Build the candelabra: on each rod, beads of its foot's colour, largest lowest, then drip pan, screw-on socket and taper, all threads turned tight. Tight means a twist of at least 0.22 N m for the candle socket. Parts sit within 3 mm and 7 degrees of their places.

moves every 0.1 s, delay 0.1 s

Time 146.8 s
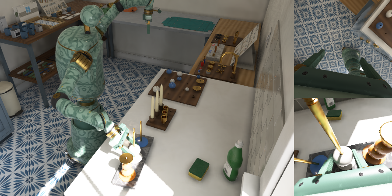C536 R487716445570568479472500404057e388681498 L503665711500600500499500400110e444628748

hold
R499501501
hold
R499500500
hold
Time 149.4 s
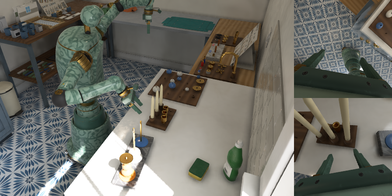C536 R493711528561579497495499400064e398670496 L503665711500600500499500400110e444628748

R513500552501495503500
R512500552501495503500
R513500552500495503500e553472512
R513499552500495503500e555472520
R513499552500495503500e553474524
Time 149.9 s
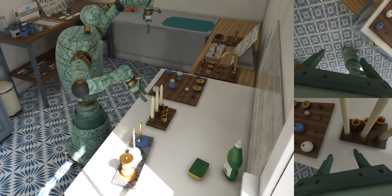C536 R501711557557582502504499400064e427655502 L503665711500600500499500400110e444627748

R513500551500495504500
R513499551501495503500
R511499547501495503500
R510499542500496502500
R507499531500497501500
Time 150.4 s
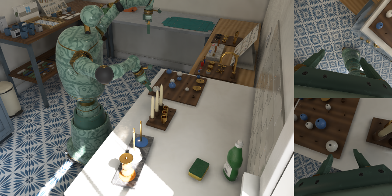C536 R508711584551586506513500401064e451648518 L503665711500600500499500400110e444628748

R505499520500498501500e514496515
R502500508e506495508
R500500502e501498502
hold
hold
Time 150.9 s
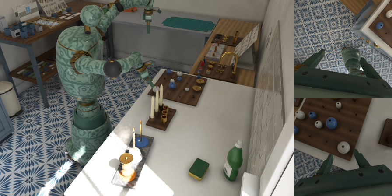C536 R510712592549587507515500401064e455646523 L503665711500600500499500400110e444628748

hold
hold
hold
R499500499
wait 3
R504506500
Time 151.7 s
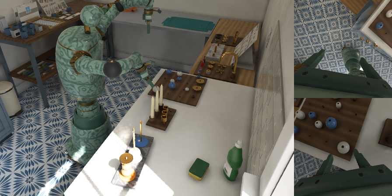C536 R510712592549587507515500401064e455647522 L503665711500600500499500400110e444628748

R508514500
R511518500
R512519501
R511519501
R509517501
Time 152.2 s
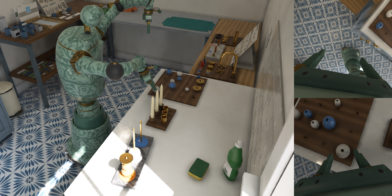C536 R515720592549587507515500401064e459652525 L503665711500600500499500400110e444628748

R506512501
R504507501
R502503500
hold
hold
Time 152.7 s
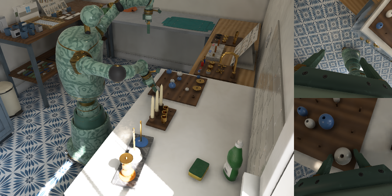C536 R518725592549587507515500401064e461655526 L503665711500600500499500400110e444628748

R499500500500500500482
hold
hold
hold
R500499500
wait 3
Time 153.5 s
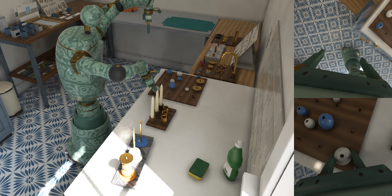C536 R518725592549587507515500401048e461655526 L503665711500600500499500400110e444628748

R499489500
R499478498
R497469492e489481492
R495465482500501500500
R491471469500504500500
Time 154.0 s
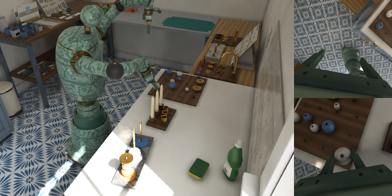C536 R517713588550587507514500401048e456648522 L503665711500600500499500400110e444628748

R487480458500506500500
R486485452500506500500
R486486452500505500500
R486487452500506500500
R486486452499506500500e460506478
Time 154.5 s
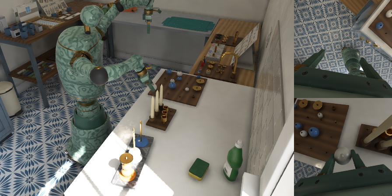C536 R510704563550586502503501400048e436650506 L503665711500600500499500400110e444628748

R486486451499506500500e461509481
R485486451500506501500e461514483
R486486451500506500500e462516486
R486486451499506500500
R486486452499506501500
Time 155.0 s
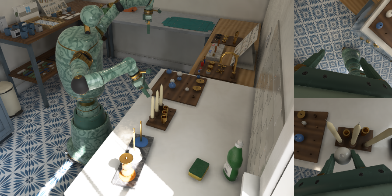C536 R502696537550586497493501400048e415657498 L503665711500600500499500400110e444628748

R486486451499506501500
R486486451499506500500
R486486451499506500500
R486486451499506500500
R486485450499506500500
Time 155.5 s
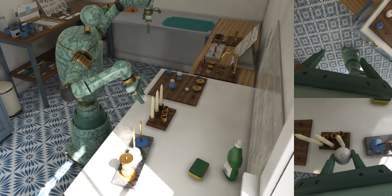C536 R494689511550586492483501401048e402667496 L503665711500600500499500400110e444628748

R486485450499506500500
R486486451499506501500
R485486450499506501500e496505501
R486485451499506500500e497503500
R486485451499506500500
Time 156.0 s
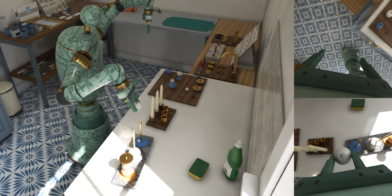C536 R487681484549586487473501404048e397670496 L503665711500600500499500400110e444628748

R485486450499507500500
R485486451499507500500
R486486452499506501500
R487486455499505501500
R488488461499505500500
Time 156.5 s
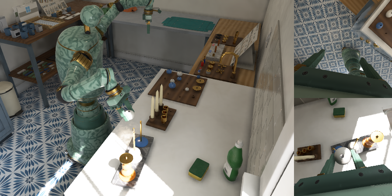C536 R480674459547587482463501407048e400666496 L503665711500600500499500400110e444628748

R491491471499504500500
R494494481
R497496491499502500500
R499498497
hold
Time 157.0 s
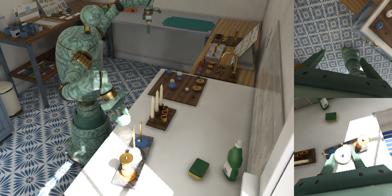C536 R477671450546586480459500409048e402664496 L503665711500600500499500400110e444628748

hold
R507500497 L500500501
R515501493
R519501492
R518501492
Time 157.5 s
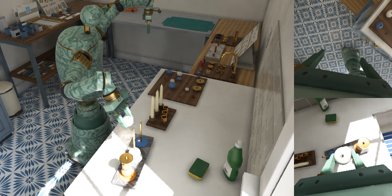C536 R482672447546587480459500409048e407660496 L503665711500600500499500400110e444628748

R513501494
R507502497
R502504498
R500504499
R500505500
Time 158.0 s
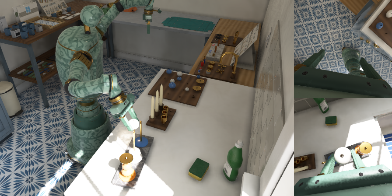C536 R487674445546586480459500409048e410658497 L503665711500600500499500400110e444628748

R500505501
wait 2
R499499500
hold
R499501500
R499508500
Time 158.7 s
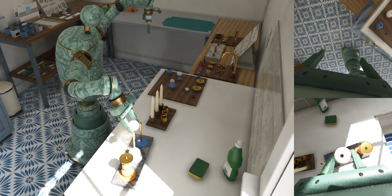C536 R487675445546586480459500409048e409659497 L503665711500600500499500400110e444628748

R499517500
R499528501
R499538501
R499543500
R499544500
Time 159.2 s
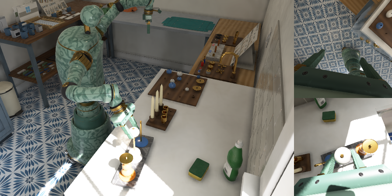C536 R487690445546587479459500409049e403665496 L503665711500600500499500400110e444628748

R499538501
R499531501
R499521501
R499512500500500500514
R499505500
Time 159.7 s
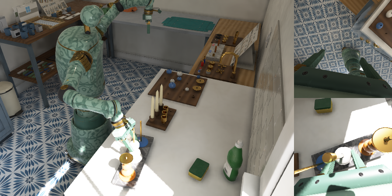C536 R487707445546586479459500409049e400667496 L503665711500600500499500400110e444628748

hold
hold
hold
hold
R495490502
R490481506
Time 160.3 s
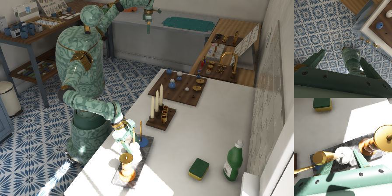C536 R486707446546587479459500409063e399667496 L503665711500600500499500400110e444628748

R488476518500499500500e486507502
R489476530500498500500e483510501
R496486541500496500500
R503498549501495500500
R506504553501495500500
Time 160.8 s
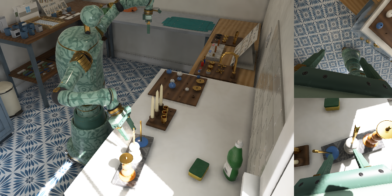C536 R482698463547586481464500407063e390671497 L503665711500600500499500400110e444628748

R506505553501496501500
R506504554501495500500e498503501
R506504553501495500500e500503500
R506504553501495500500e503501500
R506504554501495500500e505498499
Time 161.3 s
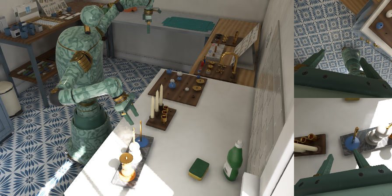C536 R486701492548586485471500404063e389673497 L503665711500600500499500400110e444628748

R506504555501495500500e510496499
R505505554501495501500e514495498
R506505553501495500500
R506505553501495500500
R507504554501495500500
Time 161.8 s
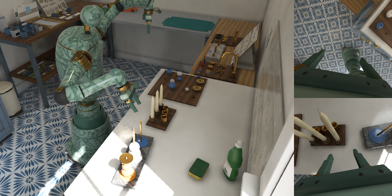C536 R489703521549586489479500402063e397669496 L503665711500600500499500400110e444628748

R507504553501495500500
R508504553500495500500
R510504552500495500500
R511504552501495501500e546481509
R511504551501495500500e548481514
